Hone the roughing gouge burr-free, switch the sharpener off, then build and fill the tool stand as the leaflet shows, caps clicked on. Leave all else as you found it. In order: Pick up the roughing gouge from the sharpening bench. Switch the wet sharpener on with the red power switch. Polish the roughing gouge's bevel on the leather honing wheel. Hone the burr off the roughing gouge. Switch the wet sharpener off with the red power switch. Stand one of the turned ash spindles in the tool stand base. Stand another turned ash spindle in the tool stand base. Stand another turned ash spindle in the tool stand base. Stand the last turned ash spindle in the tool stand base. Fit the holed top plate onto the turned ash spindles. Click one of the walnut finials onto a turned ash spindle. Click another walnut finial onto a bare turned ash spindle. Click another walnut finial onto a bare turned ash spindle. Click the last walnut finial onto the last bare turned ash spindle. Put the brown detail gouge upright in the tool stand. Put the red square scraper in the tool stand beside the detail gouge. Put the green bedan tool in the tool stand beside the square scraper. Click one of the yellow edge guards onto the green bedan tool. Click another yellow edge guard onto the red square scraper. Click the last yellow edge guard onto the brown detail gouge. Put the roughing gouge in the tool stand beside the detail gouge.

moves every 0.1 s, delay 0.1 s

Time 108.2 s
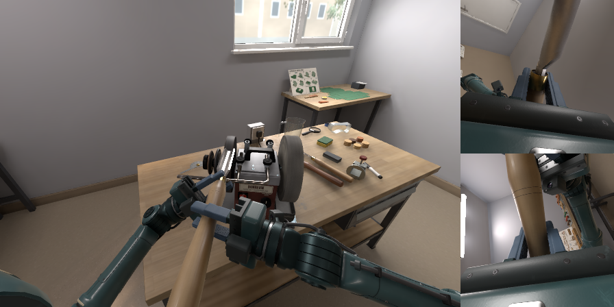C533 R481576309409504541498599487030e600587261 L496577338585449513447417519026e421617263 E516532

hold
hold
hold
hold
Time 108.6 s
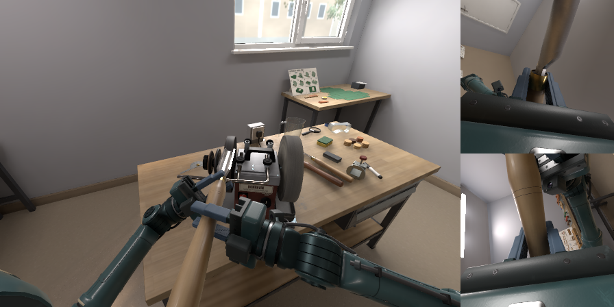C533 R481576309409504541498599488030e600587261 L496577338585448513447417519026e421617263 E516532

hold
hold
hold
hold
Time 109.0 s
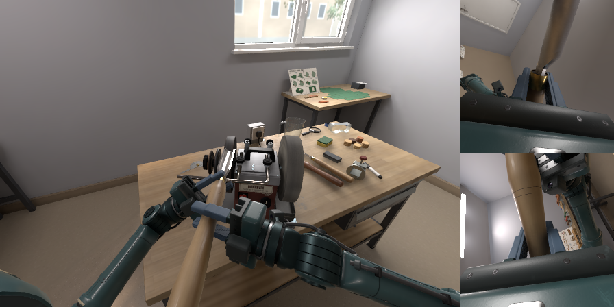C533 R481576309409504541498599488030e600587261 L496577338585448513447417519026e421617263 E516532

hold
hold
hold
hold
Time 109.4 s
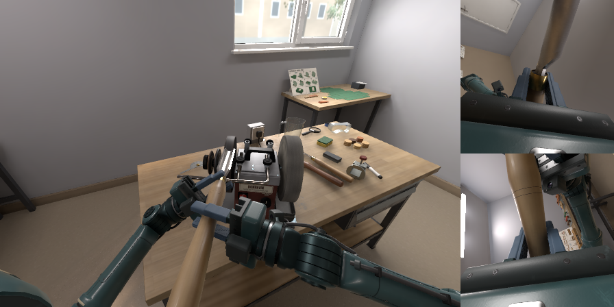C533 R481576309409504541498599488030e600587261 L496577338585448513447417519026e421617263 E516532

R500499499503500500516
R500500500502501500500
R500504501499502500500 L499498499500501500500
R499503500 L499498498501501506500
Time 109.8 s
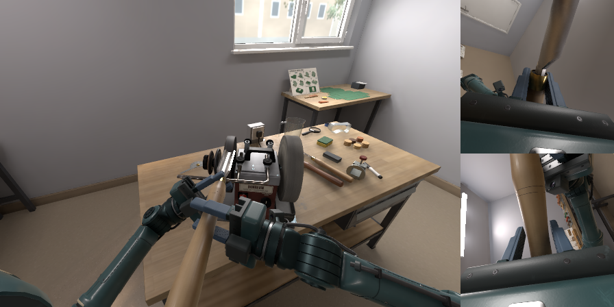C533 R481576310410503543498599488046e599589261 L496578338585449513447417520026e421617263 E516532

R498501498499500500500 L499499498501501513500
R497500497 L498501497501501516500
R497499497 L498501497502502515500
R498498498499499500500 L498501497502502515500
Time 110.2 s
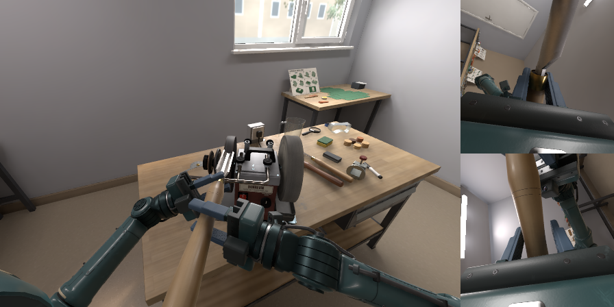C533 R480576309410504543498599487046e599590261 L495579337594469511467408519026e409611267 E516532

R498499498 L498500498501502515500
R498499497 L498501497501502515500
R498500497499499500500 L498502497502502515500
R498505498 L499507497501502512500
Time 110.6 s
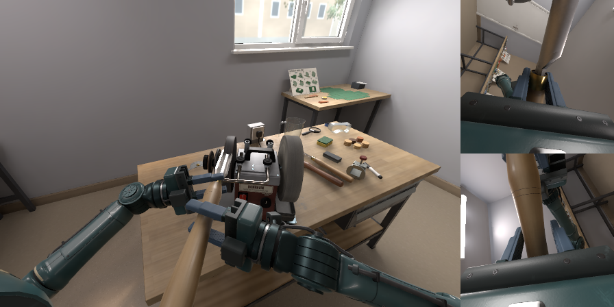C533 R479576308409504541498599486046e598589262 L495580336599492508491402518026e397601272 E516532

R499510499 L499510499501501509500
R499508499 L499507499
L499502500500500501500
R500500499
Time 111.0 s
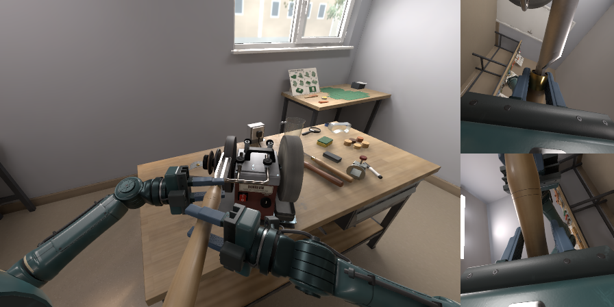C533 R478579307409504541498599485046e598591260 L494583336600500507499402517026e395598274 E516532

R500500499500500500460 L500499500
R500500500500500500460
R500499500500500500460
hold
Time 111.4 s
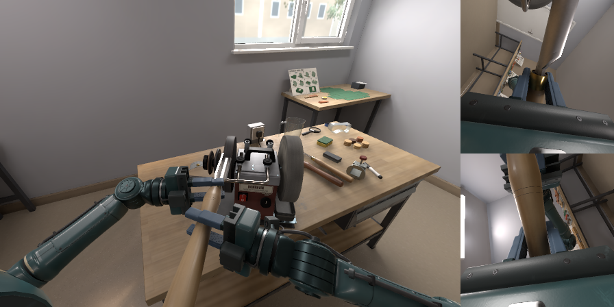C533 R478579307409504541498599485031e598591260 L494583336600500507499401516026e395598274 E516532

hold
hold
hold
hold
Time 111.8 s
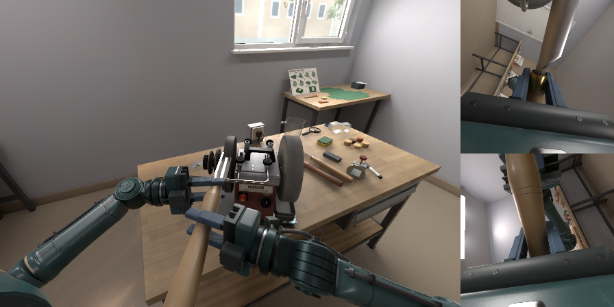C533 R478579307409504541498599485031e598591260 L494583336600500507499401516026e395598274 E516532

hold
hold
hold
hold
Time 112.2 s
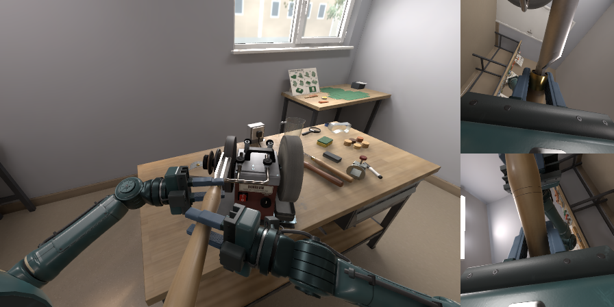C533 R478579307409504541498599484031e598591260 L494583336600500507499401516026e395598274 E516532

hold
hold
hold
hold
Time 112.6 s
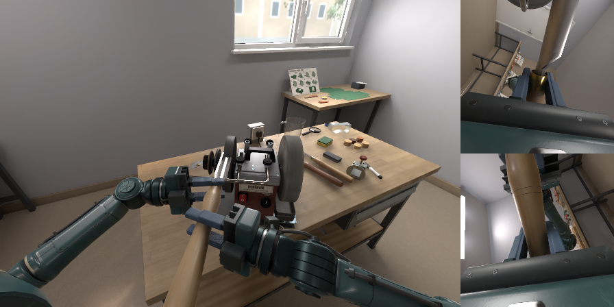C533 R478579307409504541498599485031e598591260 L494583336600500507499401516026e395598273 E516532

hold
hold
hold
R499503501 L499501501
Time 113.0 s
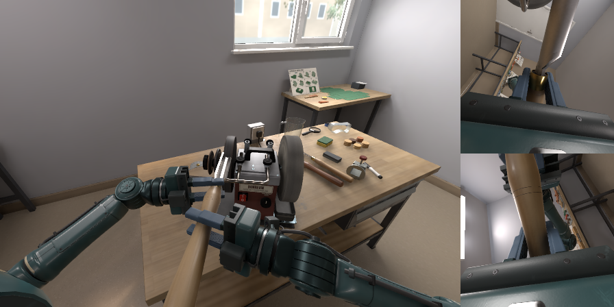C533 R478579307409504541498599485031e598591260 L494583336600500507499401516026e395598273 E516532

R498505501 L498504502
R498505502 L499503502
R499503501 L500502503
R500502501 L500501502
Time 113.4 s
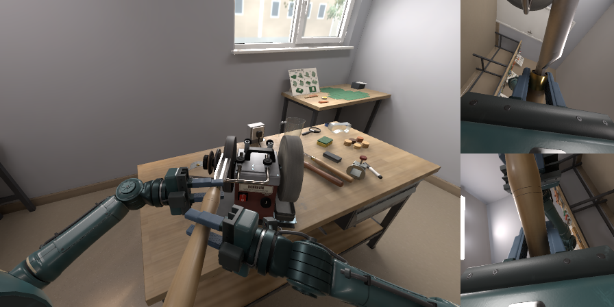C533 R478580308409504541498599485031e597591260 L494585337600500506499401516026e396599274 E516532

R500502501 L500501502
hold
R500501500 L500500501
hold
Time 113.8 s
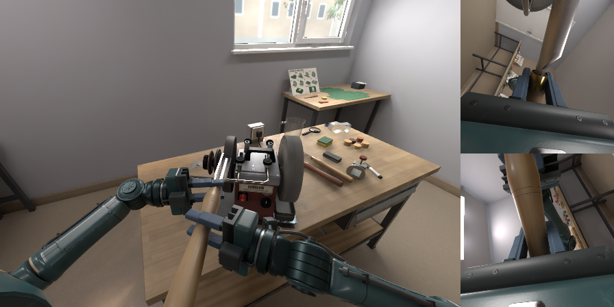C533 R478581309409504541498599485031e597591261 L494585337600500506499401516026e396599274 E516532

hold
hold
hold
hold
